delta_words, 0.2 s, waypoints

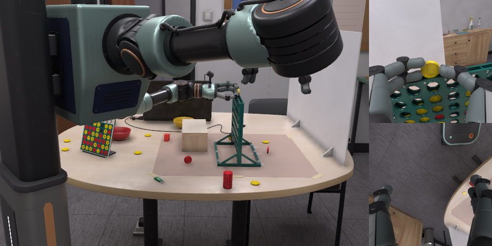R 195 139 798, 0 100 0, -65 0 76, 126, tips 0 -75 146, 12 74 147, -12 74 147. L 219 299 1481, 99 0 -10, -10 22 -97, 23, tips 0 22 130, 12 -16 131, -12 -20 131. Base. Camera 570, 0 28 96, 100 0 0

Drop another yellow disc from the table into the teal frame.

R right 0 tipaway 0 L left 1 up 2 away 1 open 5t500503500i500496500m500497500 B500500500
